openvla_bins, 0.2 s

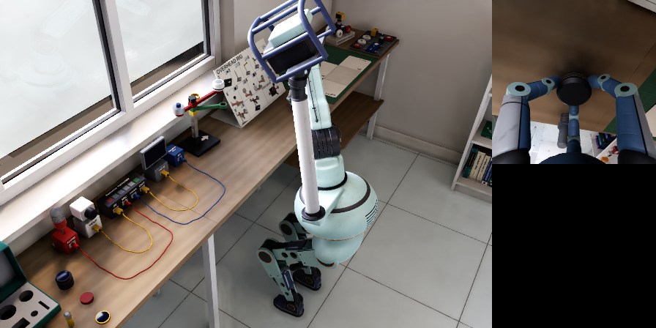R 255 -312 2404, 1 78 63, 74 -43 52, 47, tips 0 -32 146, 27 16 146, -27 16 146. Base. Camera 1309, 0 -78 -63

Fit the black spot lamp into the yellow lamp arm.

128 124 125 128 128 128 58 128 128 128 128 128 128 128 128 128 128 128 128
